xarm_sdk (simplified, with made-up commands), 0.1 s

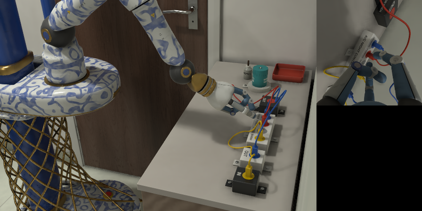R 699 -34 73, 75 26 -61, 64 -1 77, 29, tips 0 28 103, 17 10 146, -17 10 147. Base. Camera 796 -1103 712, -30 82 -49, 95 31 -6
arm.set_servo_cartesian([698.9, -34.1, 73.2, 128.5, -10.0, 101.1])
arm.set_gripper_position(173)
arm.move_thumb(0.0, 28.3, 102.5)
arm.move_index(16.9, 9.8, 146.4)
arm.move_middle(-16.8, 10.0, 146.7)
base.move(0.0, 0.0, 0.0)

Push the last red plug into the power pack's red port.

arm.set_servo_cartesian([687.6, -14.5, 79.7, 130.8, -14.0, 92.1])
arm.set_gripper_position(172)
arm.move_thumb(0.0, 28.3, 102.3)
arm.move_index(17.0, 9.1, 145.7)
arm.move_middle(-16.7, 10.2, 146.3)
